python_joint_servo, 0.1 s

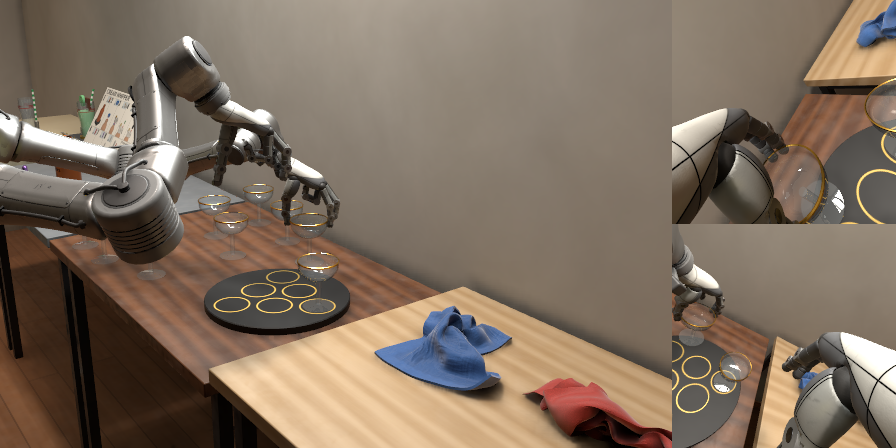R joints 65 66 -33 131 69 -102 69, 586 -242 341, 0 0 -100, 100 0 0, 104, tips 9 -10 133, 26 112 135, 7 113 135, -11 43 71. L joints 65 18 -43 77 38 -79 35, 788 -6 156, 0 1 -100, -93 36 0, 78, tips 11 -5 134, 26 -100 136, 7 -99 135, -11 -47 60. Torso joints 642. Base. Camera 217 -1542 696, 36 88 -32, 92 -38 0
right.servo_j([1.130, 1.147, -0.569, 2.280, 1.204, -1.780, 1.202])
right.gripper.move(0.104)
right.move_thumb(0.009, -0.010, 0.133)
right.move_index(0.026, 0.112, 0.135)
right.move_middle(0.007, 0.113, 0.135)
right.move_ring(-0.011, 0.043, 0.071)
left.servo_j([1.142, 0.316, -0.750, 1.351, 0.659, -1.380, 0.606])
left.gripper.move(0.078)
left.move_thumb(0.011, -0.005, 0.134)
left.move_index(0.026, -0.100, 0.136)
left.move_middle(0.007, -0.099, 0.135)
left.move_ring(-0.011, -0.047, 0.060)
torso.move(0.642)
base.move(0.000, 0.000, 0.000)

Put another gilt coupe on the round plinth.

right.servo_j([1.130, 1.146, -0.570, 2.280, 1.202, -1.780, 1.203])
left.servo_j([1.138, 0.274, -0.787, 1.410, 0.648, -1.401, 0.651])
left.gripper.move(0.064)
left.move_thumb(0.010, -0.023, 0.133)
left.move_index(0.026, -0.090, 0.137)
left.move_middle(0.007, -0.091, 0.134)
